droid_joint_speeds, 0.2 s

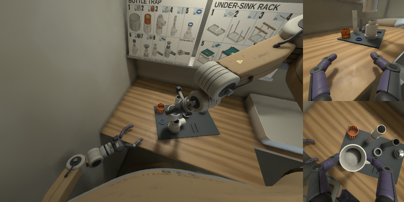R joints 105 24 -111 132 -71 -28 -89, 374 -166 196, 44 11 -89, 25 -97 1, 61, tips 0 -41 146, 0 37 146. L joints -6 10 -9 77 -51 11 79, 343 56 36, 50 -85 -17, -86 -51 0, 88, tips 0 52 146, 0 -52 147. Torso joints 575. Base. Camera 92 -9 639, 63 -8 -77, -12 -99 0

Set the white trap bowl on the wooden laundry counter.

[-0.12, -0.64, 0.21, -0.43, 0.06, 0.13, -0.33, 0.64, 0.000, 0.000, 0.000, 0.000, 0.000, 0.000, 0.00, 0.00, 0.00, 0.00, 0.00, 0.00, 0.00, 0.30, 0.000, 0.000, 0.000, 0.000, 0.000, 0.000, 0.000, 0.000, 0.000, 0.00]
